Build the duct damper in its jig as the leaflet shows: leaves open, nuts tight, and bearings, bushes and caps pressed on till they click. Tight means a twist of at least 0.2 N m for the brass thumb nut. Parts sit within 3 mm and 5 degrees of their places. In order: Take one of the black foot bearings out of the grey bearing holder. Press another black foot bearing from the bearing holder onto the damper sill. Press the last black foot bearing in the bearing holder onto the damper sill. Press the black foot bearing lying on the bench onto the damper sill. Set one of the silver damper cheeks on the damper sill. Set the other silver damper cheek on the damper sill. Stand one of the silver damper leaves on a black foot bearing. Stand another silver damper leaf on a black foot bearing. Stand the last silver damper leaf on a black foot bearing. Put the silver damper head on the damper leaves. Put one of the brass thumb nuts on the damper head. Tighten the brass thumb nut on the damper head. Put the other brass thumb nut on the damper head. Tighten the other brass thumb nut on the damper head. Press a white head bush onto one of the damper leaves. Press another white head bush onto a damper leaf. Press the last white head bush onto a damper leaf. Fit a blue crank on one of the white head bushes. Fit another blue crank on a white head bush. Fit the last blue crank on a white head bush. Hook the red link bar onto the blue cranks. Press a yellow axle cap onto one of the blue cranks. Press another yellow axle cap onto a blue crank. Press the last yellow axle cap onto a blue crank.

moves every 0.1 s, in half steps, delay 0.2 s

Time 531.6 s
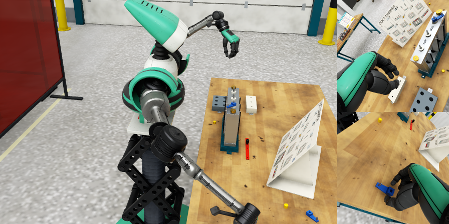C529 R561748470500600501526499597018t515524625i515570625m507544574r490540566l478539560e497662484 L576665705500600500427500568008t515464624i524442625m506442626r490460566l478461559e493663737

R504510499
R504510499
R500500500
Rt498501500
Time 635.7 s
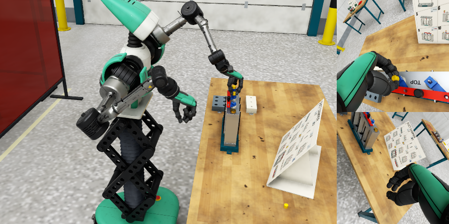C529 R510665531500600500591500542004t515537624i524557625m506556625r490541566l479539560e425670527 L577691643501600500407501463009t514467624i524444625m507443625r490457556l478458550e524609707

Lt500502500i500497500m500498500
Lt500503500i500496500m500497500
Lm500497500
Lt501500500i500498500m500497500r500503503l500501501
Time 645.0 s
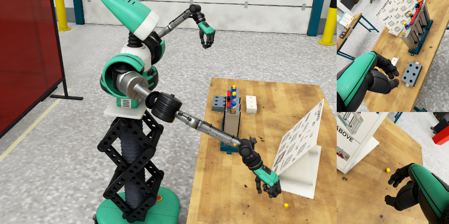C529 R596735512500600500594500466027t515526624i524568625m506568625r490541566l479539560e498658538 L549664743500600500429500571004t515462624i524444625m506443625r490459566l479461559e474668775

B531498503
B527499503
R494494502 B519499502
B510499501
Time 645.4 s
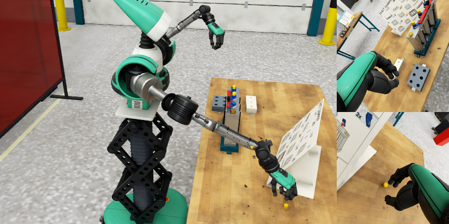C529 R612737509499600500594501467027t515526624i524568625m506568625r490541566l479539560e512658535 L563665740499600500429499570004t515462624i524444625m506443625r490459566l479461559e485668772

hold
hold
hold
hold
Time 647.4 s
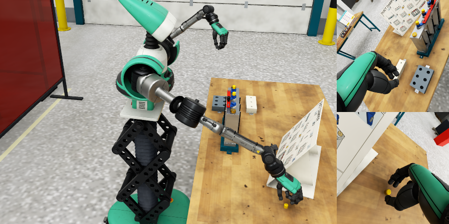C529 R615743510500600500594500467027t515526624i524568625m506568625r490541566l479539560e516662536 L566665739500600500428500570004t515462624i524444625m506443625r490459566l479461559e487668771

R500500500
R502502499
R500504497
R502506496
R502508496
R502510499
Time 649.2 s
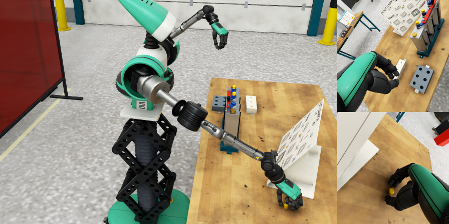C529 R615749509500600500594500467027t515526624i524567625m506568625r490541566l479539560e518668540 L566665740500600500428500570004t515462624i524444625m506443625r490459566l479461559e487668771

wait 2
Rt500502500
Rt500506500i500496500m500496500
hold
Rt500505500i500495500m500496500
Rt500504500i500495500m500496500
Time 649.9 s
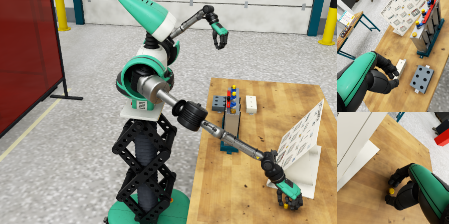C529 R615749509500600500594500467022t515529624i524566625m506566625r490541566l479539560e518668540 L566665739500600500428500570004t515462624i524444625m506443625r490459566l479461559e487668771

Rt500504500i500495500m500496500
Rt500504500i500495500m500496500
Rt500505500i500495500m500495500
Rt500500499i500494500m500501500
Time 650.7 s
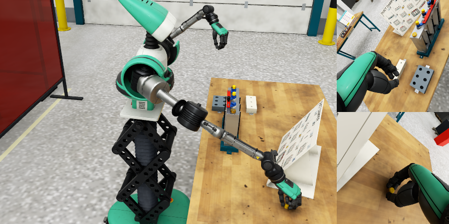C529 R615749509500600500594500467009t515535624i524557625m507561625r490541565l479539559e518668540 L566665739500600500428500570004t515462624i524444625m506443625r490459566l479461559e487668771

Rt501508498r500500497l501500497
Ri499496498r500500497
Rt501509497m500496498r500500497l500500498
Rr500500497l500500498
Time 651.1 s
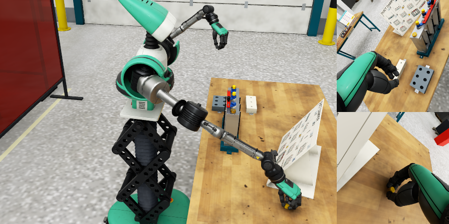C529 R615748509500600500594500467008t515536624i524557626m506560626r490541562l479539556e518668540 L566665739500600500428500570004t515462624i524444625m506443625r490459566l479461559e487668771

hold
Ri499495499m500495498r500501497l500501498
hold
hold
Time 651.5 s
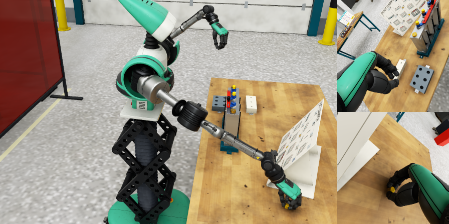C529 R615749509500600500594500467008t515537624i524558625m506560625r491541558l479540553e518668540 L566665739500600500428500570004t515462624i524444625m506443625r490459566l479461559e487668771

Rr499501499l500501499
hold
Rr499501499l500501499
Rr500501499
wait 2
R500492500
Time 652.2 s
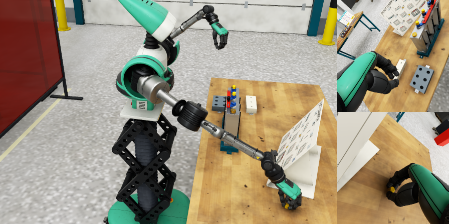C529 R616749509500600500594500467007t515537624i524557626m506560625r490543556l478542551e518668540 L566665739500600500428500570004t515462624i524444625m506443625r490459566l479461559e487668771

R500482500
R498466501500498500500
R496452505502496499500
R495430514502494499500
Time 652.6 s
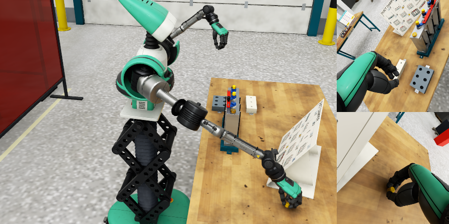C529 R615745509500600500595500468007t515537624i524557626m506560625r490543556l478542551e517665538 L566665739500600500428500570004t515462624i524444625m506443625r490459566l479461559e487668771

R491414522500490500500
R488402531500484500500e463438468
R488394537501480502500t501511497i498494498m500494497
R487390542501478502500t501512496i498493497m500493497
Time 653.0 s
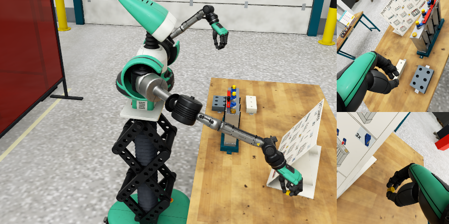C529 R614728513501600500597499475007t515537624i524557626m506560625r490543556l478542551e510654531 L566665739500600500428500570004t515462624i524444625m506443625r490459566l479461559e487668771

R485390544501478502500
R485390544501478502500
R486390545503478500500i499494498e474462492
R486394548503476500500
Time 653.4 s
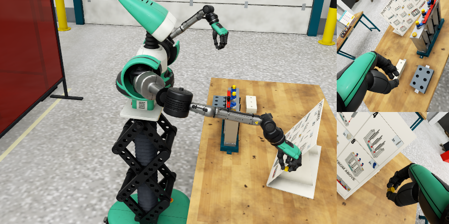C529 R611704522500600500600500490007t515536624i523557625m506560625r490543556l478542551e502645526 L566665739500600500428500570004t515462624i524444625m506443625r490459566l479461559e487668771

R484402552501476502500
R480420563501478502500
R474440575501478502500
R469462591501478502500e482484496
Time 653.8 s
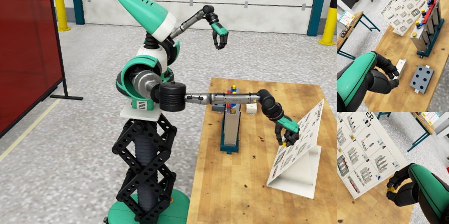C529 R607684533501600500600499507007t515537624i524557625m506560625r490543556l478542551e498639525 L566665739500600500428500570004t515462624i524444625m506443625r490459566l479461559e487668771

R464482602501478502500e485488496
R463492608501476502500e488492497
R463498610501476502500e494494499
R461498612502478499500e498492501
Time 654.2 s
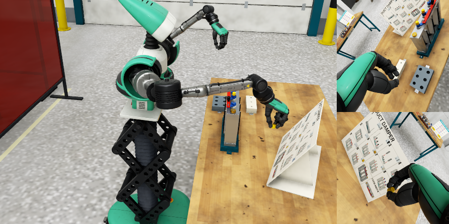C529 R599679554500600500597500523007t515537624i524557625m506560625r490543556l478542551e494636524 L566665739500600500428500570004t515462624i524444625m506443625r490459566l479461559e487668771

R460500613503478500500
R461498612501478502500
R461500612501478502500
R461500612500478500500e525484516
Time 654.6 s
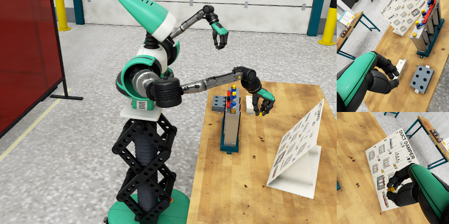C529 R591679578500600500592500539007t515537624i524557625m506560625r490543556l478542551e495635525 L566665739500600500428500570004t515462624i524444625m506443625r490459566l479461559e487668771

R461500612500478500500e527478520
R461498612503478500500e534480525
R462500609503478500500e535480526
R465506599501480502500
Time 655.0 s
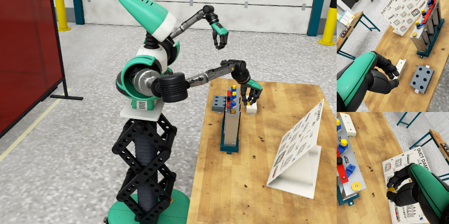C529 R582679602500600500585500553007t515537624i524557625m506560625r490543556l478542551e501631529 L566665739500600500428500570004t515462624i524444625m506443625r490459566l479461559e487668771

R469510588502482499500
R476518568502486499500
R483522548500490500500
R491522524
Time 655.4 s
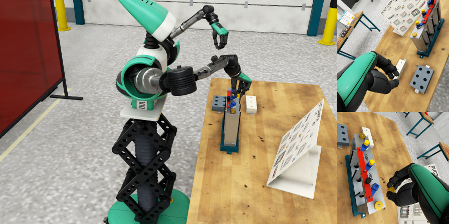C529 R575682621500600500577500564007t515537624i524557625m506560625r490543556l478542551e509628535 L566665740500600500428500570004t515462624i524444625m506443625r490459566l479461559e487668771

R496518508
R498510501503500500500
hold
hold
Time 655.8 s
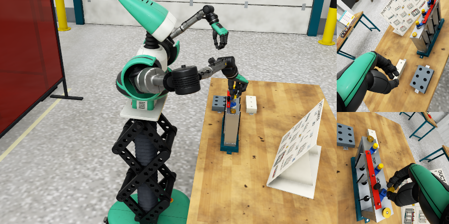C529 R574686625500600500576500565007t515537624i524557625m506560625r490543556l478542551e511629536 L566665739500600500428500570004t515462624i524444625m506443625r490459566l479461559e487668771

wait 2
R499502498
R496504498500500497500
R494506499
R497506500502500499500
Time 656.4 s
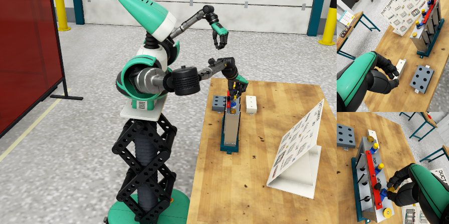C529 R574686625501600501576499565007t515537624i524557625m506560625r490543556l478542551e510630536 L566665739500600500428500570004t515462624i524444625m506443625r490459566l479461559e487668771

R497508500
R500506500e498494501
R502504499
R503504500
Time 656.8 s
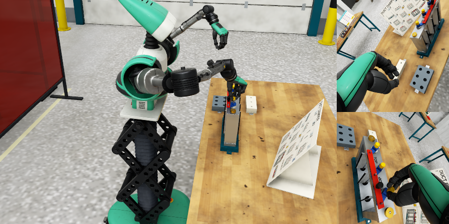C529 R574688625501600502576498566007t515537624i524557625m506560625r490543556l478542551e510630535 L566665739500600500428500570004t515462624i524444625m506443625r490459566l479461559e487668771

R502506499
R502506499
R502506499
R500506500
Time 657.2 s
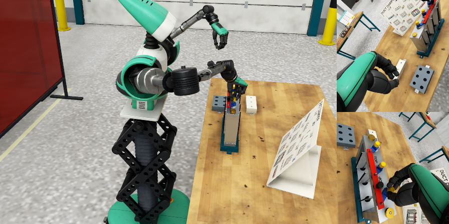C529 R574689624501600502576498565007t515537624i524557625m506560625r490543556l478542551e510630536 L566665739500600500428500570004t515462624i524444625m506443625r490459566l479461559e487668771

R498506501
R498506501
R500504500
R500502500
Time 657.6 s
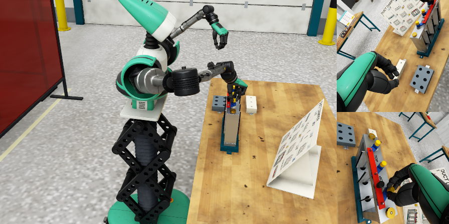C529 R574690625501600501576498565007t515537624i524557625m506560625r490543556l478542551e511630536 L566665739500600500428500570004t515462624i524444625m506443625r490459566l479461559e487668771

hold
Rt502511497m500493497
hold
hold
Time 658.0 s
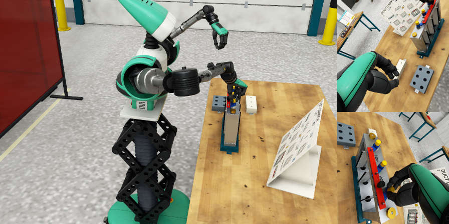C529 R574691625501600502576498565007t515536624i524557625m506560625r490543556l478542551e511630536 L566665739500600500428500570004t515462624i524444625m506443625r490459566l479461559e487668771

Rt501506498i499497499m500497499
Rt500501500i500501500m500501500
Rt499500500
Rt500499500i500502500m500502500
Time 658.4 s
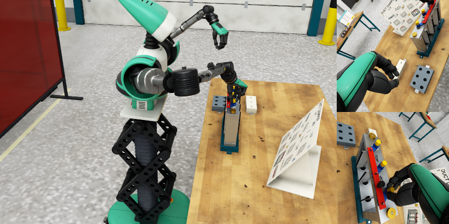C529 R574691625501600502576498565009t515535625i524558625m506560625r490543556l478542551e511630536 L566665739500600500428500570004t515462624i524444625m506443625r490459566l479461559e487668771

Rt500498499i500502500m500502500
Rt500498499i500503500m500503500
Rt500497500m500503500
Rt500497500i500503500m500501500r500498503l500499501
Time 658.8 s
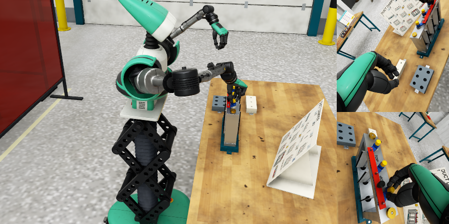C529 R574691624501600501576498565014t515533624i524561625m506563625r490543556l478542551e511630536 L566665739500600500428500570004t515462624i524444625m506443625r490459566l479461559e487668771

Rm500499500r500498506l500498505
Rr500498506l500499504
R500496500r500500503l500499503
R500490500r500500502l501498503
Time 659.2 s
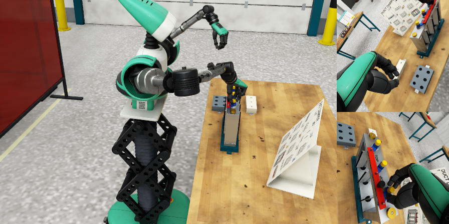C529 R574691625501600502576498565018t515530624i524563625m506563625r490540561l478540555e511630536 L566665739500600500428500570004t515462624i524444625m506443625r490459566l479461559e487668771

R500484500t500504500i500495500m500496500r500500504l501499504
R500478500
R500480500t500504500i500495500m500496500l500501502
R502488499t500504500i500495500m500496500
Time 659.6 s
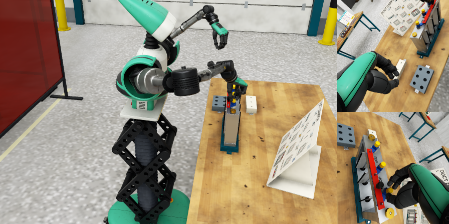C529 R574688625501600502575498566012t515533624i524560625m506560625r490540565l479539559e510629536 L566665739500600500428500570004t515462624i524444625m506443625r490459566l479461559e487668771

R502494499i500495500m500496500
Rt500504500i500495500m500495500
R500500500t500504500i500495500m500495500
R500504500t500504500m500495500
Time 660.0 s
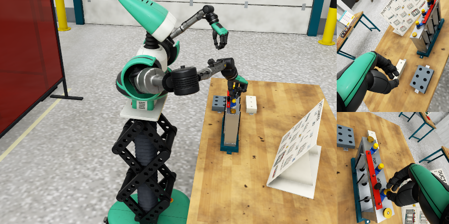C529 R574686625501600502576498565002t515537624i524554626m506555625r490540566l478539560e510629536 L566665739500600500428500570004t515462624i524444625m506443625r490459566l479461559e487668771

R500510500t500504500
R500514500t500501499i499498499m500499499
R498516501t500504499i499497499m500498499r500500498l500500498
R497520500r500500497
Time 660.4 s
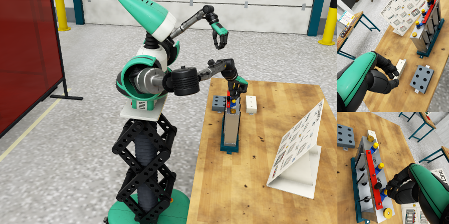C529 R574687625502600502576498566000t515540624i524551626m506550624r490540566l478539560e510630536 L566665739500600500428500570004t515462624i524444625m506443625r490459566l479461559e487668771

R499524498r500500497l501500497
R499528498r500500497
R499532498r500501498l500501498
Ri499497499
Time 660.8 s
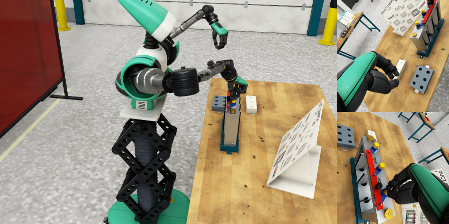C529 R574688625503600502575497565000t515540624i524550625m506548623r490540562l479539556e511630536 L565665739500600500428500570004t515462624i524444625m506443625r490459566l479461559e487668771

R499530496i500498500m500501502
R499522496t500501499i500501500m500504502r500500502l500500501
R499512498t500498500i501505500m500507503l501499503
R500500497t500497500i501508501m500508502r500500503l501499504e498494501
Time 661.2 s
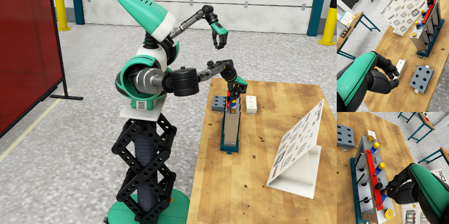C529 R574688625502600502575497566000t515540624i524549625m506549623r490541562l478540556e511630536 L565665740500600500428500570004t515462624i524444625m506443625r490459566l479461559e487668771

R500490497i501508501m501509503e496490501
R500486500t500497501i501508501m501508503r500500502
R498486501i501508501m500502501
Ri501507501m500499500r500499501
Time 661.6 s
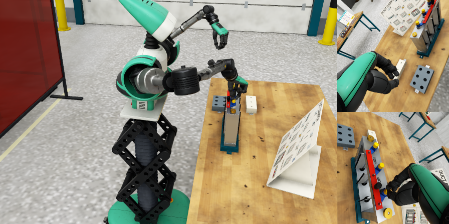C529 R574686625501600501576498565003t515537624i523552626m507558626r490541565l479539559e510629536 L566665739500600500428500570004t515462624i524444625m506443625r490459566l479461559e487668771

Ri501506500
Rt500501500i501505500
Ri501505500
R500502500t500507500i500496499m500494500
R500504500
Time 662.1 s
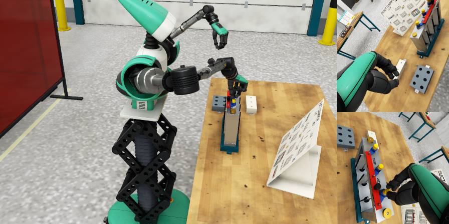C529 R574685625501600502576498565004t515537625i524555627m507557625r490540566l479539560e510629536 L566665739500600500428500570004t515462624i524444625m506443625r490459566l479461559e487668771

R500510500t501503499i500496498m500499499
R500514500t501504498m500499499r500500499l500500499
R499516498i500498499
R499518498t501507498m500498499r500501498l500500498
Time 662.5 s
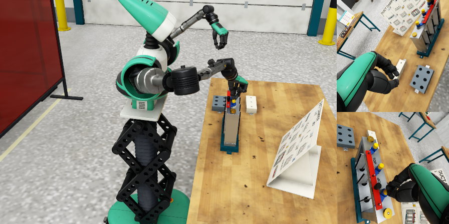C529 R574687625501600502576498566000t514541625i523549625m507553625r490540566l479539559e510629536 L566665739500600500428500570004t515462624i524444625m506443625r490459566l479461559e487668771

R499524498r500500497l500500498
R499530498l500500498
R499534498i500497499r500500498l500501498
R499538498r500501498
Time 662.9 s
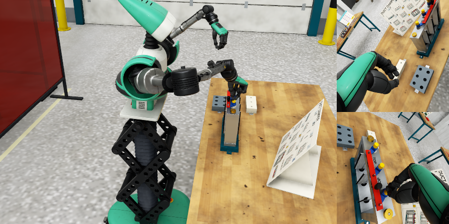C529 R574688625503600502575496565000t514541624i523548625m507552623r490540563l479539557e511630536 L565665739500600500428500570004t515462624i524444625m506443625r490459566l479461559e487668771

R499540498
hold
R500534497t502505499i499499499
R500524497t502501500i500503501m500502502r500500502l500500501
R500514497t502497500i500507501m500504502l500500502
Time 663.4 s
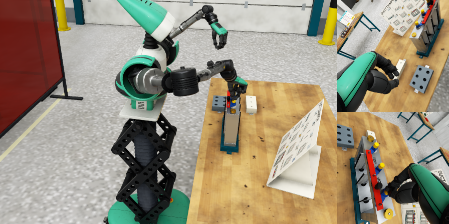C529 R574688625503600502575496565000t514542624i524547625m507552623r490541561l478540556e511630536 L565665739500600500428500570004t515462624i524444625m506443625r490459566l479461559e487668771

R500502497500500503500t502496500i499505500m500505502
R500492497t502495500i501509501r499500502l500500502
R500486500t502495501i501507501m500506503e497488502
R500486500t501498500i502509501m500503501r500500502
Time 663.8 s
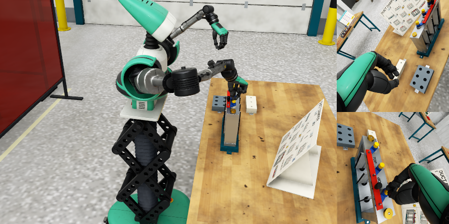C529 R574687625501600501575498566000t514538624i523550625m506555625r490541563l478540558e510630536 L566665740500600500428500570004t515462624i524444625m506443625r490459566l479461559e487668771

Ri501508501m499500500l501499501
Rt500501500i501507500m500499499
Rr500499501
hold
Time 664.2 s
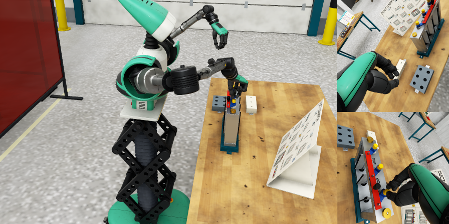C529 R574685625501600502575498566005t515537624i524556627m506557626r490541565l479539559e510629536 L566665739500600500428500570004t515462624i524444625m506443625r490459566l479461559e487668771

R499496498i500499499
R496492495
R491486482500502500500
R482482463
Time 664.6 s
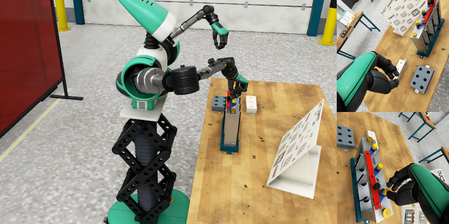C529 R574685624501600502575498566005t516537624i524557626m506557625r490540566l479539559e510628535 L566665739500600500428500570004t515462624i524444625m506443625r490459566l479461559e487668771

R473478440500504500500
R463478418500506500500
R454478402498508501500
R452478396498508501500e401536455
